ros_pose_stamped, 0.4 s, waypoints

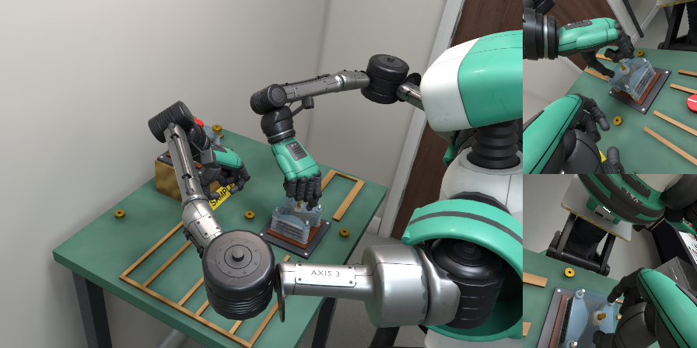R 400 -16 95, -2 0 -100, -94 34 2, 27, tips 15 18 124, 15 76 125, 6 44 73, -10 41 66, -21 39 59. L 532 79 102, -1 0 -100, 45 89 0, 13, tips 17 -27 107, 17 -67 108, 6 -44 74, -10 -40 66, -21 -39 59. Base. Camera 127 748 709, 36 -74 -57, -87 -48 8
right_pose: {position: {x: 0.4005, y: -0.0160, z: 0.0949}, orientation: {x: 0.573, y: -0.819, z: -0.003, w: 0.009}}
right_gripper: {position: 0.0275}
right_thumb: {thumb_x: 0.0149, thumb_y: 0.0177, thumb_z: 0.1244}
right_index: {index_x: 0.0155, index_y: 0.0763, index_z: 0.1250}
right_middle: {middle_x: 0.0064, middle_y: 0.0440, middle_z: 0.0735}
right_ring: {ring_x: -0.0097, ring_y: 0.0405, ring_z: 0.0658}
right_little: {little_x: -0.0213, little_y: 0.0392, little_z: 0.0591}
left_pose: {position: {x: 0.5320, y: 0.0791, z: 0.1018}, orientation: {x: -0.231, y: -0.973, z: 0.000, w: 0.005}}
left_gripper: {position: 0.0133}
left_thumb: {thumb_x: 0.0172, thumb_y: -0.0268, thumb_z: 0.1067}
left_index: {index_x: 0.0174, index_y: -0.0666, index_z: 0.1083}
left_middle: {middle_x: 0.0058, middle_y: -0.0436, middle_z: 0.0743}
left_ring: {ring_x: -0.0099, ring_y: -0.0402, ring_z: 0.0660}
left_little: {little_x: -0.0215, little_y: -0.0394, little_z: 0.0594}
base: {forward: 0.0000, left: 0.0000, turn_left: 0.000}

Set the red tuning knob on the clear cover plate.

right_pose: {position: {x: 0.3991, y: 0.0287, z: 0.0961}, orientation: {x: 0.378, y: -0.926, z: -0.003, w: 0.005}}
right_gripper: {position: 0.0293}
right_thumb: {thumb_x: 0.0150, thumb_y: 0.0164, thumb_z: 0.1244}
right_index: {index_x: 0.0155, index_y: 0.0771, index_z: 0.1250}
right_middle: {middle_x: 0.0064, middle_y: 0.0441, middle_z: 0.0734}
right_ring: {ring_x: -0.0098, ring_y: 0.0400, ring_z: 0.0657}
right_little: {little_x: -0.0211, little_y: 0.0394, little_z: 0.0591}
left_gripper: {position: 0.0138}
left_thumb: {thumb_x: 0.0171, thumb_y: -0.0262, thumb_z: 0.1067}
left_index: {index_x: 0.0174, index_y: -0.0658, index_z: 0.1082}
left_middle: {middle_x: 0.0057, middle_y: -0.0436, middle_z: 0.0745}
left_ring: {ring_x: -0.0099, ring_y: -0.0402, ring_z: 0.0655}
left_little: {little_x: -0.0208, little_y: -0.0395, little_z: 0.0589}
base: {forward: 0.0001, left: 0.0001, turn_left: 0.000}
